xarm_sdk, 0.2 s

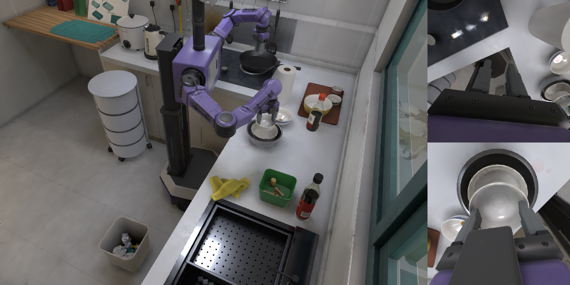R 455 -132 921, 0 0 -100, -86 -51 0, 74. L 331 311 1080, 0 0 -100, 71 -70 1, 30. Base. Camera 468 -1329 1899, -17 69 -70, 97 26 2
right.set_servo_cartesian([454.6, -131.6, 920.7, -179.9, 0.2, -59.6])
right.set_gripper_position(666)
left.set_servo_cartesian([330.5, 311.4, 1080.3, 179.7, 0.0, 45.2])
left.set_gripper_position(270)
base.move(0.0, 0.0, 0.0)

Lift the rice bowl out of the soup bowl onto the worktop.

right.set_servo_cartesian([435.7, -172.5, 937.6, -179.9, 0.2, -59.1])
right.set_gripper_position(759)
left.set_servo_cartesian([330.1, 310.9, 1080.6, 179.7, 0.0, 45.2])
